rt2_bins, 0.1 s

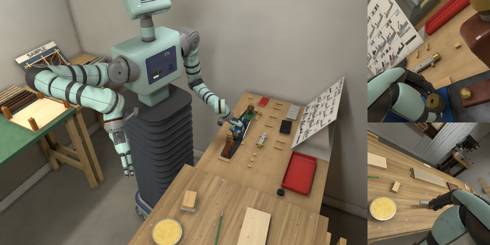R 396 -468 419, 0 1 -100, 87 -50 0, 81, tips 13 -10 103, 18 89 104, 3 90 105. L 358 235 43, 0 -1 -100, -78 -63 0, 22, tips 11 -21 105, 20 -55 106, 6 -56 106. Base. Camera 972 -768 1081, -55 54 -63, 72 69 -5

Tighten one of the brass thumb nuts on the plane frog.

0 128 128 128 128 128 128 0 128 128 128 128 128 128 128 128 128 128 128 128 127 127 93 234 128 128 128 128 130 128 128 125 128 128 128 128
